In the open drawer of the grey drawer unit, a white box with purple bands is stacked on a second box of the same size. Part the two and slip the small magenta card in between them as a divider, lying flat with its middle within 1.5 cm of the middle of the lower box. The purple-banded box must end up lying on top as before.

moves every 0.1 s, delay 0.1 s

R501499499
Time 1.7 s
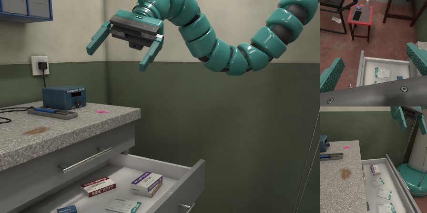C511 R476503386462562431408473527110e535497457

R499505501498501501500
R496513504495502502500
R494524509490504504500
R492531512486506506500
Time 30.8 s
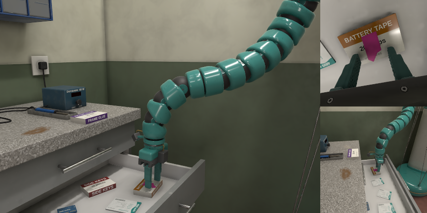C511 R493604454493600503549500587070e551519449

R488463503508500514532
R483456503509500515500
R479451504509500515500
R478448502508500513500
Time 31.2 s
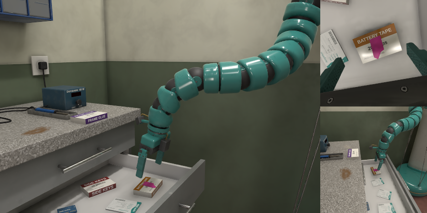C511 R486586455472595515548501587110e559514437

R477447501507501511500e502488485
R477446500506501509500e497487488
R476445498505500508500e492484490
R477445498504501507500
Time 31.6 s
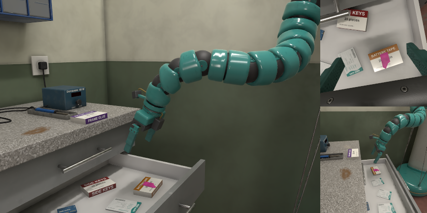C511 R478568456461589522549500587110e558508432

R476447498504501507500
R473448499504500507500
R468455501504500506500
R461465502503500505500
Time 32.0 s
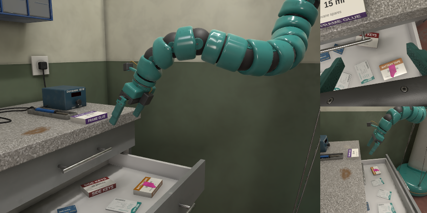C511 R467546455453584527550500587110e551499430

R454476503502500504500
R452487505501500503500
R459495505
R470499504
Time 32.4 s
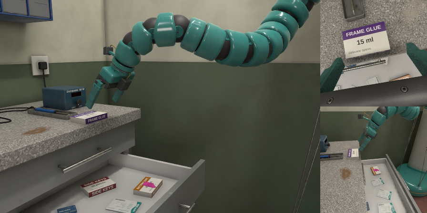C511 R448538457450581530550499586110e534493440

R484500501
R495500500
hold
hold
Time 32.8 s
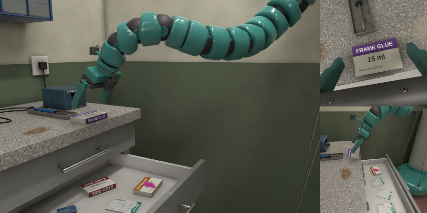C511 R442538458449581530550500587110e530491444

hold
R499508501
R497515502
R496518502
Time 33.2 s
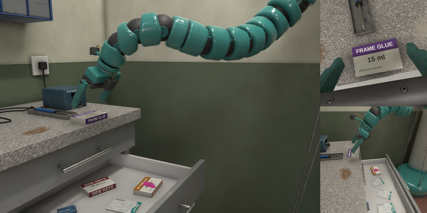C511 R441542459449581529550500587110e529493446

R498516500
R500515499
R501513500
R501507500
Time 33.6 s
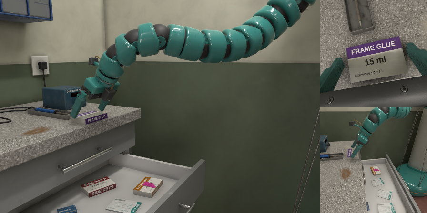C511 R440548459449581529550500587110e528495448

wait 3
R501499500
R501499500500500500497
hold
hold
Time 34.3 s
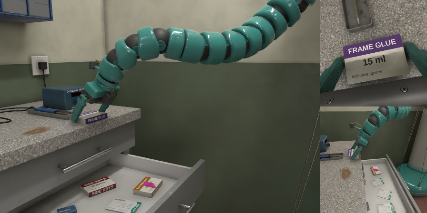C511 R440550459449581529550500587110e528496448

hold
R501499499500500500497
hold
R501498500500500500497
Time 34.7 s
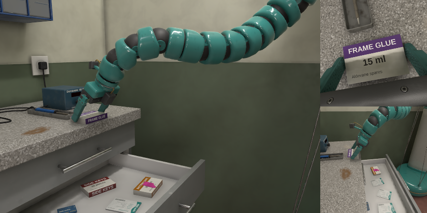C511 R440550459449581529550500587104e528496448

hold
R501499500500500500497
hold
hold
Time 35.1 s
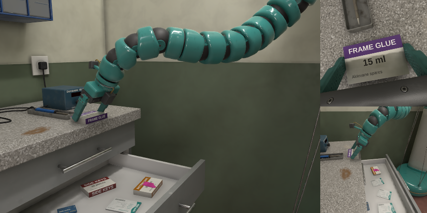C511 R440549459449581529550500587099e528496448

R501499499500500500497
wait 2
R503493499
R507482498
R517477496
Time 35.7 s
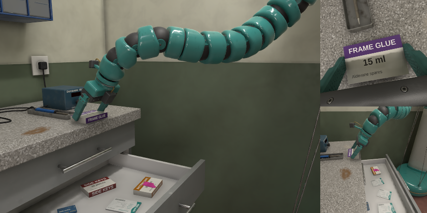C511 R441546459449581529550500587098e530495446

R532484493500499500500
R544494491
R551503491
R552514493501500500500
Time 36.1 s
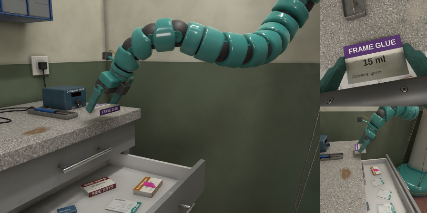C511 R457543456449581528549501587098e545497434

R547530496e544524479
R538543499
R530551502
R523553503
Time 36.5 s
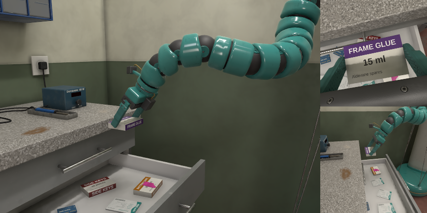C511 R474562456449581528549500587098e561508429

R523554503
R521553503
R522554504
R520551505
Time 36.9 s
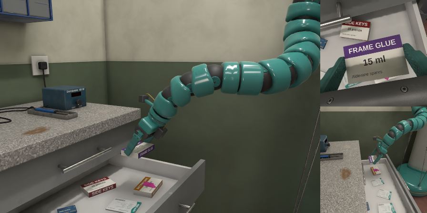C511 R481582457449581529549500587098e569520432

R516546502
R512540501
R506533500
R503527500
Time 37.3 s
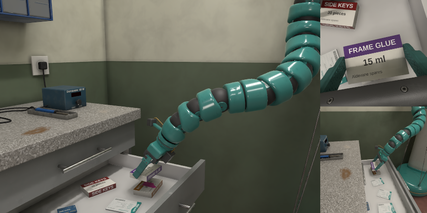C511 R486600458449581529549500587098e572529436

R501518501
R502511500
R501504499
R500500499
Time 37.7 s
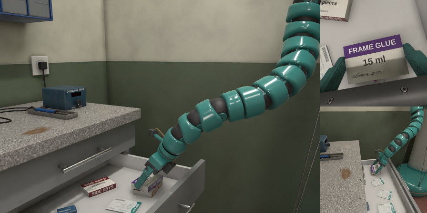C511 R486605458449581529549500587098e571532439

hold
hold
R501499500
hold
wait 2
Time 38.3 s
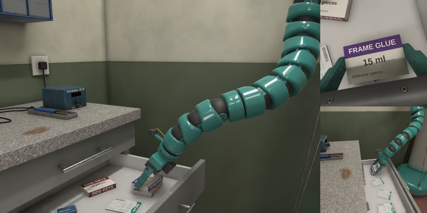C511 R487605458449581528549500587098e571532439

hold
hold
hold
hold
R501499500500500500512
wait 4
R500498499
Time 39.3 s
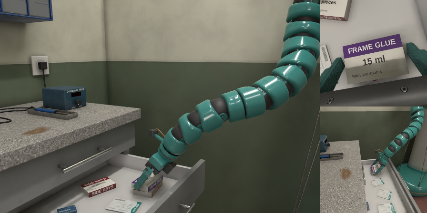C511 R487605458449581528549500587110e571532439

hold
R500491499
R499480499
R502471497
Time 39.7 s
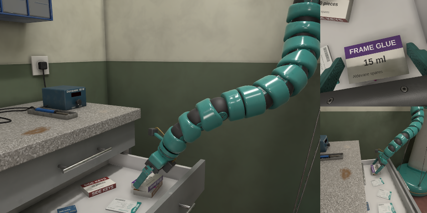C511 R486601458448581528549500587110e572530437

R507466495
R512459493
R516453491
R518451490
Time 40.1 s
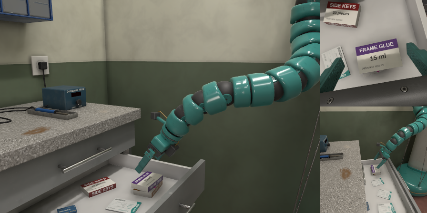C511 R490585455448581528548501588110e577520428

R519453491e518473479
R516462493e516482486
R511472494e512492492
R506483495e506498496
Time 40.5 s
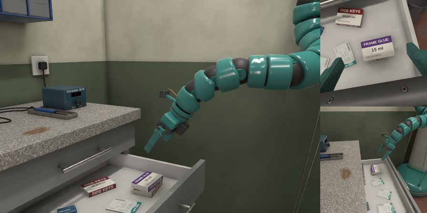C511 R497569452449581528548501588110e584512421

Re502501499
R501498499
hold
hold
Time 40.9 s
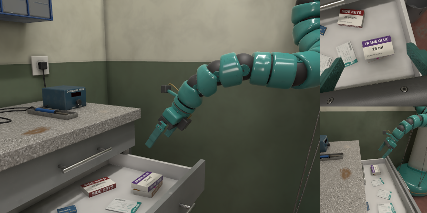C511 R497568452449581528549500587110e584512421

hold
hold
hold
hold
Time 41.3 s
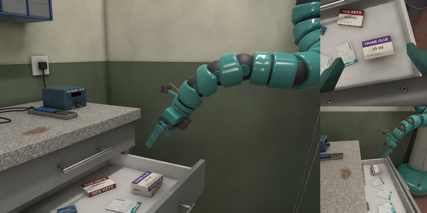C511 R497568452449581528549500587110e584512421

hold
hold
hold
hold
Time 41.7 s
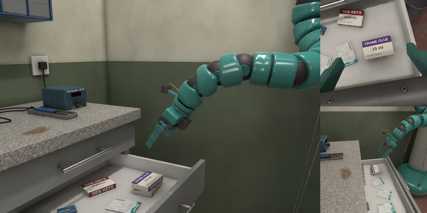C511 R497568452449581528549500587110e584512421

done
